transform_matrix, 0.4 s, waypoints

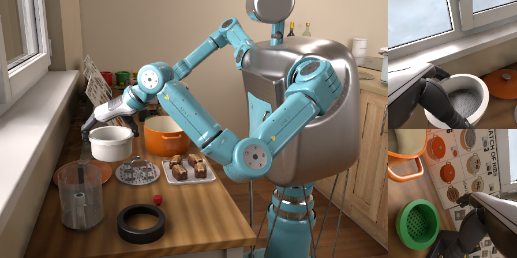R 412 -640 844, 4 -49 -87, 100 8 0, 96, tips 15 -29 113, 21 122 114, 4 123 115. L 633 163 962, 1 -46 -89, -100 -3 0, 96, tips 16 17 121, 21 -109 122, 4 -105 126. Base. Camera 630 1091 1269, -22 -93 -30, -97 22 2
right matrix: -0.068 0.997 0.041 0.412 0.870 0.080 -0.486 -0.640 -0.488 0.002 -0.873 0.844; gripper: 0.096; thumb: 0.015 -0.029 0.113; index: 0.021 0.122 0.114; middle: 0.004 0.123 0.115
left matrix: 0.023 -1.000 0.012 0.633 -0.887 -0.025 -0.461 0.163 0.461 0.000 -0.888 0.962; gripper: 0.096; thumb: 0.016 0.017 0.121; index: 0.021 -0.109 0.122; middle: 0.004 -0.105 0.126
base: 0.000 0.000 0.000

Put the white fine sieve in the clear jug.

right matrix: -0.068 0.997 0.040 0.412 0.870 0.079 -0.486 -0.640 -0.488 0.002 -0.873 0.844; index: 0.021 0.123 0.114; middle: 0.004 0.122 0.115
left matrix: 0.023 -1.000 0.010 0.655 -0.887 -0.025 -0.461 0.159 0.461 0.001 -0.887 0.948; gripper: 0.094; thumb: 0.014 0.003 0.124; index: 0.019 -0.092 0.126; middle: 0.006 -0.093 0.127
